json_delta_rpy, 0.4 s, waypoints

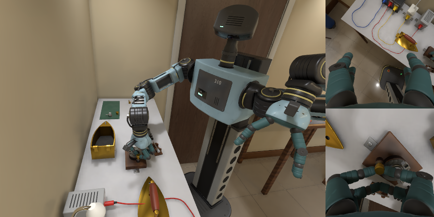R 448 -16 37, -12 -5 -99, 38 -92 0, 10, tips 18 -13 107, 19 13 108, -19 4 106, -19 -4 106. L 316 375 318, 43 8 -90, 27 -96 3, 112, tips 19 66 131, 19 -66 131, -19 -66 131, -19 66 131. Base. Camera 720 496 583, -51 -73 -46, -84 53 10

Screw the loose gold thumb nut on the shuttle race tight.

{"right": {"position": {"x": 0.1, "y": 5.9, "z": 1.5}, "rotation": {"roll": 0.2, "pitch": 0.5, "yaw": -12.7}, "grip": 0.00, "thumb": {"thumb_x": 0.1, "thumb_y": 17.8, "thumb_z": -16.1}, "index": {"index_x": 0.0, "index_y": -25.0, "index_z": -30.0}, "middle": {"middle_x": 0.0, "middle_y": -21.9, "middle_z": -26.8}, "ring": {"ring_x": 0.0, "ring_y": 21.9, "ring_z": -27.9}}, "left": {"position": {"x": 0.2, "y": 0.7, "z": -0.3}}}
